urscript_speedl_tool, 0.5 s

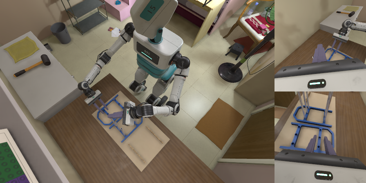R -251 1096 345, 51 71 -49, -70 0 -72, 34. L -156 847 230, -83 56 4, 5 0 100, 0. Base. Camera 1162, 1 91 42, 100 -1 0

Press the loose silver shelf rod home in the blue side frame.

speedl(in_tool([-0.026, 0.000, 0.027, 0.00, 0.00, 0.00]), a=5) # right
rq_move(187) # right
speedl(in_tool([0.039, 0.005, -0.035, 0.02, 0.09, 0.02]), a=5) # left
rq_move(255) # left
set_base([0.000, 0.000, 0.000])
